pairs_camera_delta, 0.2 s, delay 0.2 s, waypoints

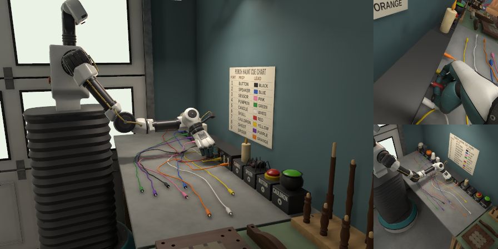R 123 157 1308, 29 91 30, 33 20 -92, 0, tips 15 40 105, 18 60 107, 6 45 63, -10 43 56, -22 42 51. Base. Camera 419, -2 -98 -19

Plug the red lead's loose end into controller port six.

position x=+9 y=-1 z=+4 rotation rx=+0.3 ry=+4.4 rz=+0.6 thumb thumb_x=+7 thumb_y=+23 thumb_z=-17 index index_x=+5 index_y=-21 index_z=-15 middle middle_x=+0 middle_y=-1 middle_z=+0 ring ring_x=+0 ring_y=+0 ring_z=-1 little little_x=+0 little_y=+0 little_z=+0 | base forward=+0 left=+0 turn_left=+0.0
